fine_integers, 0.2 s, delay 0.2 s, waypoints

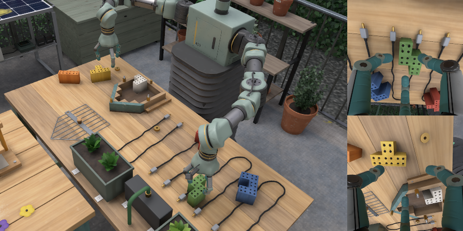R 439 -328 133, 0 1 -100, -66 75 1, 92, tips 0 -54 147, 47 27 146, -47 27 147. L 612 485 105, 0 0 -100, 59 -81 0, 59, tips 0 38 147, 32 -18 147, -32 -18 147. Base. Camera 1223 887 1053, -55 -51 -67, -73 68 8
43884,-32780,13316,-11146,29353,102,9248,0,-5438,14666,4668,2720,14635,-4701,2720,14656,61218,48525,10546,29867,9701,-3,5870,0,3771,14710,3226,-1848,14694,-3224,-1847,14695,0,0,0

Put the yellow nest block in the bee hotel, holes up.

46047,-37509,11116,-1751,31334,74,9274,0,-5409,14652,4704,2715,14613,-4744,2721,14651,61166,48568,10562,29914,9597,13,5931,0,3847,14705,3265,-1857,14701,-3263,-1856,14701,53,28,-1
